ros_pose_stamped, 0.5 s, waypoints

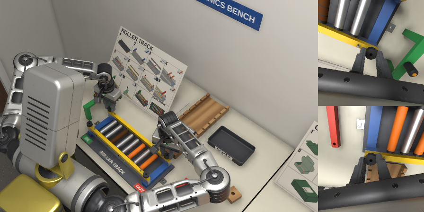R 411 -164 98, 0 0 -100, -19 98 0, 24. L 473 180 97, 0 0 -100, -3 100 0, 23. Base. Camera -204 -545 1208, 55 37 -75, 57 -82 0
right_pose: {position: {x: 0.4110, y: -0.1644, z: 0.0980}, orientation: {x: -0.093, y: 0.996, z: 0.002, w: 0.001}}
right_gripper: {position: 0.0236}
left_pose: {position: {x: 0.4728, y: 0.1802, z: 0.0972}, orientation: {x: 0.013, y: -1.000, z: 0.001, w: 0.001}}
left_gripper: {position: 0.0232}
base: {forward: 0.0000, left: 0.0000, turn_left: 0.000}

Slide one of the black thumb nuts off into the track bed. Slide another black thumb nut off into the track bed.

right_pose: {position: {x: 0.4102, y: -0.1650, z: 0.0981}, orientation: {x: -0.598, y: 0.802, z: 0.000, w: -0.002}}
right_gripper: {position: 0.0135}
left_pose: {position: {x: 0.4728, y: 0.1803, z: 0.0972}, orientation: {x: 0.522, y: -0.853, z: 0.001, w: 0.000}}
left_gripper: {position: 0.0136}
base: {forward: -0.0001, left: 0.0000, turn_left: 0.000}
